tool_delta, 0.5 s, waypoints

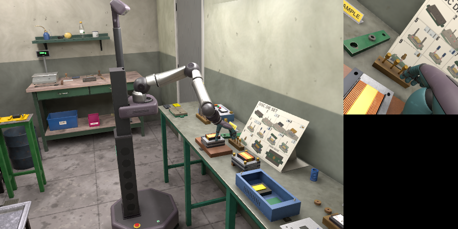R 298 693 1514, 1 100 3, 96 -2 29, 89, tips 16 -5 124, 21 99 125, 4 99 125, -12 99 122, -28 99 105. Base. Camera 1625, -1 33 94, 100 4 0

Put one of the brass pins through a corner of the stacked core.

R503501464500500500499t500501500i500500500m500501500r500500500l500499500
